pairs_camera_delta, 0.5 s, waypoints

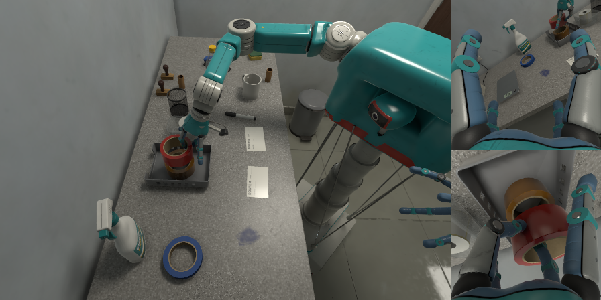R -119 -17 815, -33 68 65, -81 15 -56, 8, tips 0 -9 121, 80 0 120, 0 12 123, -81 0 120. L 395 111 485, -97 -3 22, 11 -92 37, 126, tips 0 73 123, 73 0 123, 0 -73 123, -73 0 123. Camera 768, 2 -60 -80

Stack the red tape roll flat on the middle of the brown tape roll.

R: position x=+1 y=+11 z=+17 rotation rx=+1.2 ry=-0.5 rz=+0.4 grip=-8 thumb thumb_x=+0 thumb_y=+21 thumb_z=-15 index index_x=+4 index_y=+0 index_z=-3 middle middle_x=+0 middle_y=-37 middle_z=-33 ring ring_x=-4 ring_y=+0 ring_z=-3 | L: position x=+0 y=+0 z=+0 rotation rx=+0.0 ry=+0.0 rz=+0.0
